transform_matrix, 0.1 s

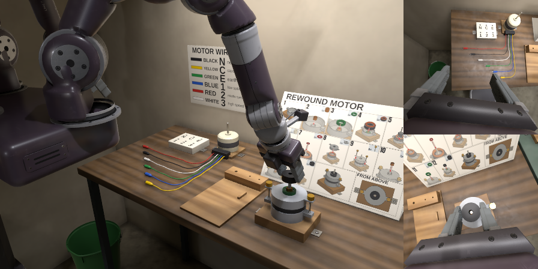R 440 -447 153, 52 -8 -85, -16 -99 -1, 41. L 402 256 293, 48 -11 -87, -22 -98 1, 94. Base. Camera -279 -745 571, 72 58 -37, 61 -79 -5
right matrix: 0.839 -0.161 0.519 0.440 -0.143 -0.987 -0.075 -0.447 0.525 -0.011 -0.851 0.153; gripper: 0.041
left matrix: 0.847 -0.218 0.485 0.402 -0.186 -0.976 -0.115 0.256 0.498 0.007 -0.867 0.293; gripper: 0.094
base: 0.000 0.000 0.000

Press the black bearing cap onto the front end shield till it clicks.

right matrix: 0.839 -0.161 0.520 0.440 -0.142 -0.987 -0.076 -0.447 0.525 -0.010 -0.851 0.147; gripper: 0.028
left matrix: 0.847 -0.218 0.485 0.402 -0.186 -0.976 -0.115 0.256 0.498 0.008 -0.867 0.293
